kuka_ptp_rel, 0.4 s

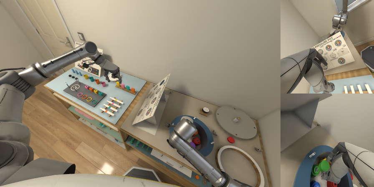R joints 4 28 -47 123 -17 -101 66, 445 -226 956, -6 -16 -98, 93 -36 0, 19, tips 15 26 134, 17 74 135, 7 48 68, -11 47 60. L joints 52 62 -44 100 106 -72 -49, 620 257 1154, 0 0 -100, -1 100 0, 42, tips 12 -11 134, 16 -90 135, 6 -47 80, -11 -43 71. Torso joints 933. Base. Camera 132 12 1628, 65 9 -76, 14 -99 0

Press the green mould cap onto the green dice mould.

R: PTP_REL {A1 -1.63, A2 0.24, A3 -1.48, A4 -6.75, A5 -1.40, A6 7.29, A7 3.47}
R: GRIP(4.5)
L: PTP_REL {A1 -0.08, A2 -0.04, A3 -0.03, A4 -0.05, A5 -0.05, A6 0.06, A7 -0.09}
SET_torso({t1 1.0})
